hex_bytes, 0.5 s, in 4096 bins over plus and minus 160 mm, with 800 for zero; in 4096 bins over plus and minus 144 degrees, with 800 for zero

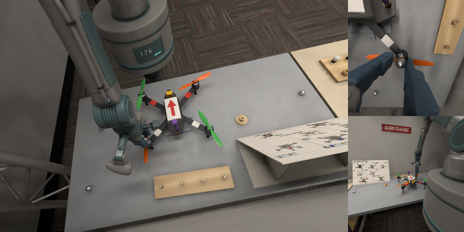R -182 570 181, 0 100 -1, -10 -1 -100, 31. Base. Camera 684, -11 89 45, 99 12 0

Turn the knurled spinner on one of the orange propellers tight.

89A7A680180280346EA6A800800800
